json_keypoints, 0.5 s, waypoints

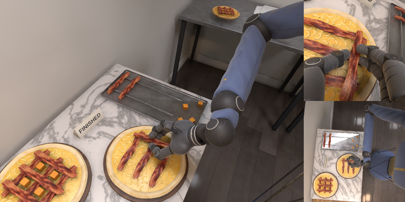R 577 59 58, 69 3 -73, 30 -92 24, 15, tips 0 -21 177, 15 13 177, -15 21 179. Base. Camera 381 441 702, 35 -60 -72, -82 -56 6
{"arm": {"points": [495.0, 55.1, 145.1, 572.2, 75.1, 53.7, 582.7, 42.6, 62.2], "thumb": [0.0, -20.8, 177.0], "index": [15.2, 13.2, 176.7], "middle": [-15.2, 20.7, 179.3]}, "base": [0.0, 0.0, 0.000]}

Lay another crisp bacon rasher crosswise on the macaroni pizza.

{"arm": {"points": [498.3, 53.5, 156.2, 573.7, 78.3, 63.3, 587.8, 36.2, 74.8], "thumb": [0.0, -25.2, 177.0], "index": [15.2, 22.7, 177.8], "middle": [-15.2, 24.3, 178.3]}}
